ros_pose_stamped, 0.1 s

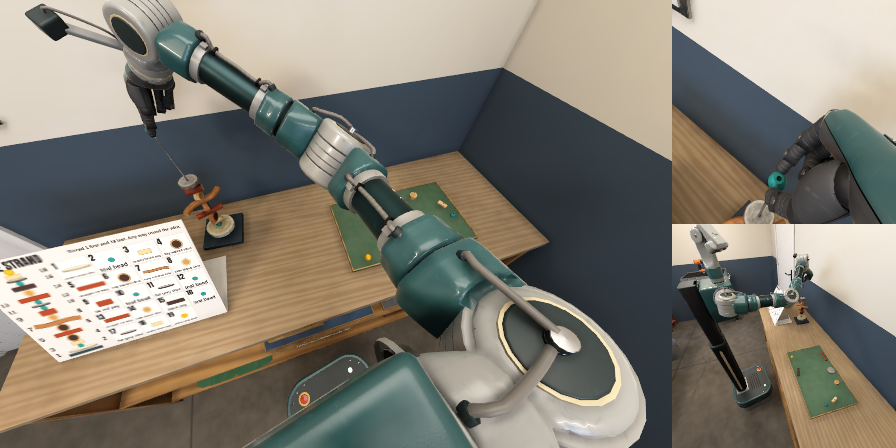R 700 112 414, -6 37 -93, 99 15 0, 6, tips 15 32 124, 15 62 125, 7 43 71, -10 41 63, -21 39 57. Base. Head -28 55. Camera 119 -35 687, 51 -27 -82, -46 -89 0
pose: {position: {x: 0.6998, y: 0.1122, z: 0.4135}, orientation: {x: -0.638, y: -0.745, z: -0.126, w: 0.147}}
gripper: {position: 0.0057}
thumb: {thumb_x: 0.0148, thumb_y: 0.0319, thumb_z: 0.1243}
index: {index_x: 0.0153, index_y: 0.0619, index_z: 0.1251}
middle: {middle_x: 0.0067, middle_y: 0.0433, middle_z: 0.0709}
ring: {ring_x: -0.0095, ring_y: 0.0405, ring_z: 0.0630}
little: {little_x: -0.0209, little_y: 0.0391, little_z: 0.0572}
base: {forward: 0.0000, left: 0.0000, turn_left: 0.000}
head: {pan: -0.481, tilt: 0.955}

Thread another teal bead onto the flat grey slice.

pose: {position: {x: 0.7009, y: 0.1122, z: 0.4110}, orientation: {x: -0.639, y: -0.746, z: -0.123, w: 0.142}}
gripper: {position: 0.0023}
thumb: {thumb_x: 0.0149, thumb_y: 0.0345, thumb_z: 0.1237}
index: {index_x: 0.0152, index_y: 0.0597, index_z: 0.1244}
middle: {middle_x: 0.0066, middle_y: 0.0439, middle_z: 0.0714}
ring: {ring_x: -0.0096, ring_y: 0.0406, ring_z: 0.0627}
little: {little_x: -0.0206, little_y: 0.0391, little_z: 0.0572}
base: {forward: -0.0001, left: -0.0001, turn_left: 0.000}
head: {pan: -0.480, tilt: 0.955}
